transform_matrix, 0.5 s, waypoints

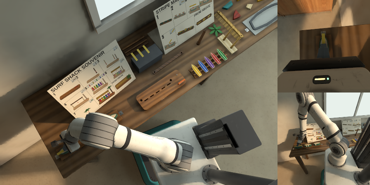R 560 -242 62, 56 13 -82, 22 -97 0, 0. Base. Camera 207 -57 1184, -11 -28 -96, -93 38 -1
matrix: 0.795 0.224 0.563 0.560 0.184 -0.975 0.128 -0.242 0.578 0.002 -0.816 0.062; gripper: 0.000
base: 0.000 0.000 0.000

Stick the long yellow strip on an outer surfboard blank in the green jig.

matrix: 0.796 0.225 0.563 0.544 0.185 -0.974 0.129 -0.246 0.577 0.002 -0.817 0.060
